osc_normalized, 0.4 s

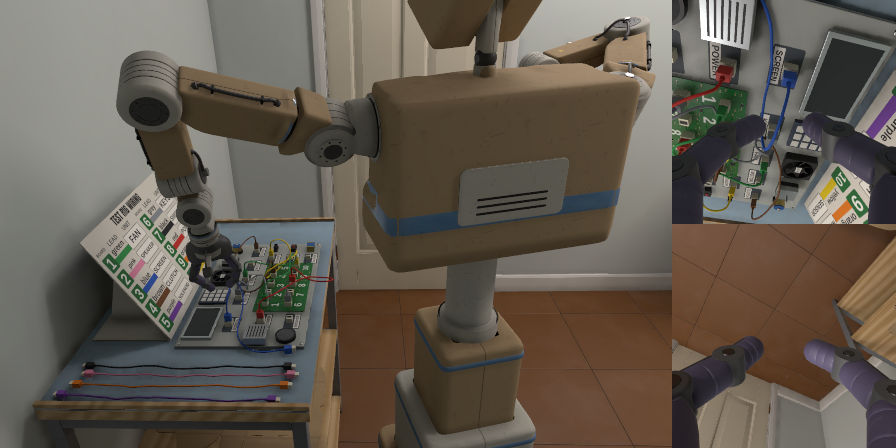R 322 -254 231, 17 4 -98, -26 97 -1, 26, tips 0 -21 146, 0 21 147. L 167 516 150, 29 -6 -96, 0 100 -7, 23, tips 0 20 146, 0 -20 147. Base. Camera -842 430 772, 88 -16 -45, -20 -98 -5

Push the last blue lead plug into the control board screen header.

[0.000, 0.000, 0.000, 0.000, 0.000, 0.000, 0.59, 0.000, 0.000, 0.000, 0.000, 0.000, 0.000, -0.123, -0.163, 0.158, -0.135, 0.547, 0.332, 0.62, 0.000, 0.000, 0.000, 0.000, 0.000, 0.000, 0.000, 0.000, 0.000]
